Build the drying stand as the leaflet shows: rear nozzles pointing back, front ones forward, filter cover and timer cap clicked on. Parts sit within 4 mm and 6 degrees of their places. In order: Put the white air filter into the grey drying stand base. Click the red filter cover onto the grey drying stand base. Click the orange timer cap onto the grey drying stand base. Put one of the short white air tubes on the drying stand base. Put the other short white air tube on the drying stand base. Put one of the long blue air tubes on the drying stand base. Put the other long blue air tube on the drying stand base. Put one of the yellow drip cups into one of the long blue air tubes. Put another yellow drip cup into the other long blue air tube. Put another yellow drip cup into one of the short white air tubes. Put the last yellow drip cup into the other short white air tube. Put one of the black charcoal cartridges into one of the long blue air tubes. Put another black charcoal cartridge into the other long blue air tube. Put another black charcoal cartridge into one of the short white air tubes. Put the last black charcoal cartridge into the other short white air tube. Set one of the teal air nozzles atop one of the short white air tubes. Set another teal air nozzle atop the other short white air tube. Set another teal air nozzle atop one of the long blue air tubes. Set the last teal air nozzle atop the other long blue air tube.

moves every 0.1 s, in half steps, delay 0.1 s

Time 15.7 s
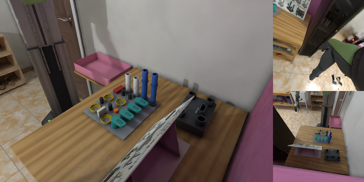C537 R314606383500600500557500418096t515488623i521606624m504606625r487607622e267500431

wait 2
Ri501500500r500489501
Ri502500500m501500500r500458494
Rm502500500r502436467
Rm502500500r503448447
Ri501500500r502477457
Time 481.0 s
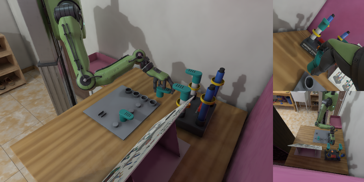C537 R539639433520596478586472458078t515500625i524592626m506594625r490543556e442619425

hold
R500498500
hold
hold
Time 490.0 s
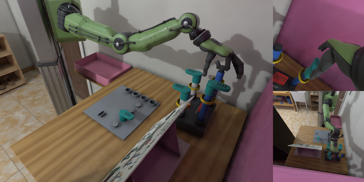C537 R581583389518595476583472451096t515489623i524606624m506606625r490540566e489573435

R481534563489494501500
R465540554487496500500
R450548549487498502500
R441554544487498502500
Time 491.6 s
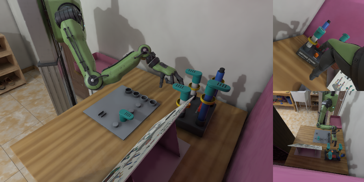C537 R547631434525595480583468455096t515488623i524605624m506606625r490540566e450621428

R496514513
hold
hold
hold
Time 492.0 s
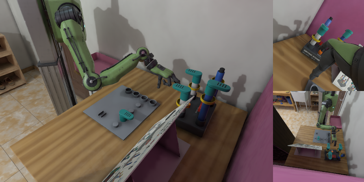C537 R545635437525596484583471452096t515488623i524605624m506606625r490540566e448623429

B499500499
B497500491
B492500475
R497498497 B487500458
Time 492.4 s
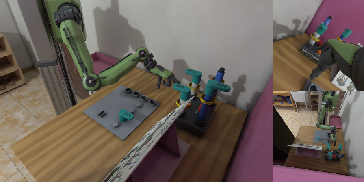C537 R543635434524596484582471451096t515488623i524605624m506606625r490540566e447623429

B483501447
R494498499 B480501440
B479501437
B481501440
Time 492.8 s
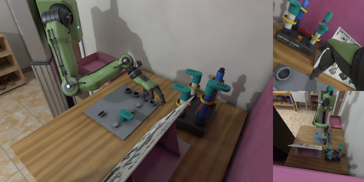C537 R519635406521596479572471437096t515488623i524605624m506606625r490540566e426623420

B484501447
R502500500 B487500458
B492500474
hold
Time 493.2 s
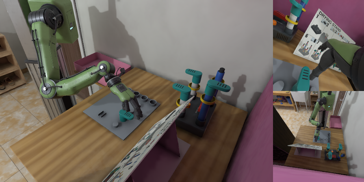C537 R495635388518596477562470428096t515488623i524605624m506606625r490540566e403623414

R504500502
hold
hold
R498498500
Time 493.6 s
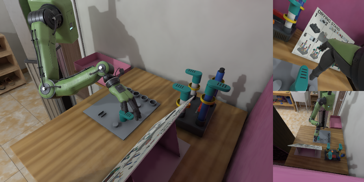C537 R495635388518596477562471427096t515488623i524605624m506606625r490540566e401623414

hold
hold
hold
hold
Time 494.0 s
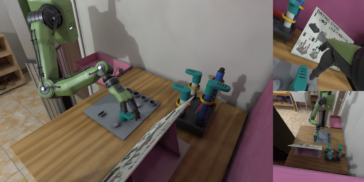C537 R495635387518596477562471427096t515488623i524605624m506606625r490540566e401623414

R498498504
R498498508500498500500
R496498514498496500500
R492496516498494500500
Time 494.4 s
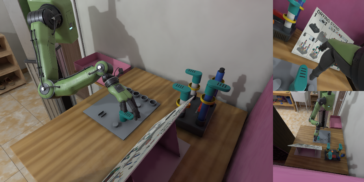C537 R494635388518596477562470427096t515488623i524605624m506606625r490540566e401623414

R491494518498494500500
R491496520498494500500
R493498520498494500500
R493500520498494500500
